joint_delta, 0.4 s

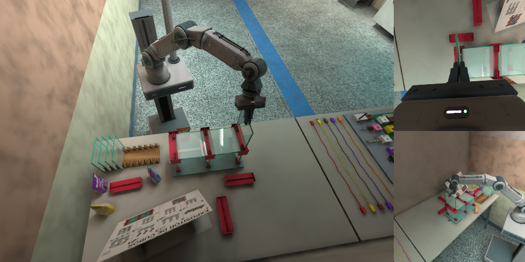R joints -30 45 -7 49 -9 69 40, 720 275 1191, 37 -8 -93, -21 -98 0, 4. Torso joints 594. Base. Camera 1059 -78 1825, -50 17 -85, 35 94 -1

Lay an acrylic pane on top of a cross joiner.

R498498499509499496505496 B500500500
